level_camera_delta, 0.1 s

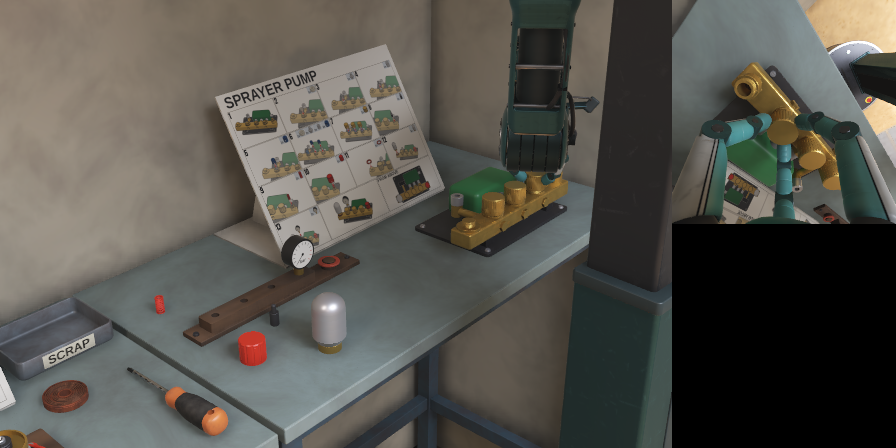R 335 620 1470, 0 100 0, -41 0 -91, 33, tips 0 -26 152, 20 12 152, -21 12 152. Base. Camera 707, -1 44 90, 100 3 0

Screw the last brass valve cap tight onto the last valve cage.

R500500500500532500485t500512495i484491492m516491492 B500500500
